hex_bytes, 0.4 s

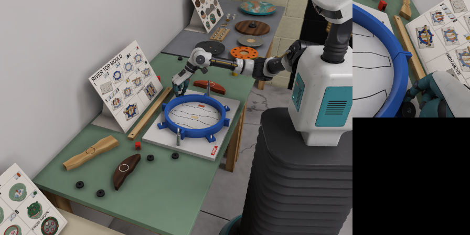R 16 922 1369, 0 100 0, -92 0 -39, 6, tips 1 32 124, 25 61 126, 6 45 70, -10 42 62, -21 41 56. Base. Camera 970, 0 61 79, 100 1 0

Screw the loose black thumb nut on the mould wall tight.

800800800800800800FFF8348017F47D481280B800800800800800800800800800800800800
